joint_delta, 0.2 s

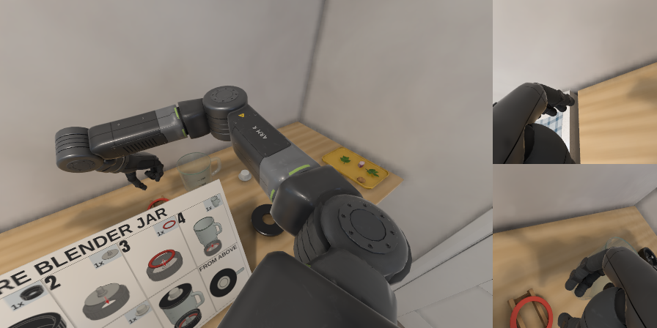R joints 97 28 -100 87 71 -111 134, 520 -211 137, -1 0 -100, 19 -98 0, 28, tips 15 26 124, 24 68 125, 7 68 125, -10 40 66, -22 39 60. L joints 97 29 -79 91 63 -86 61, 564 98 250, 0 0 -100, -100 -1 0, 96, tips 15 12 123, 21 -106 124, 4 -106 125, -13 -107 122, -28 -104 102. Torso joints 354. Base. Head -54 41. Camera 48 -68 554, 44 -61 -66, -80 -59 1

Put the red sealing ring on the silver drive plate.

R492457442435553530590500t500500500i500501500m500500500r500500500l500500500 L501500500500501499500500 B500500500
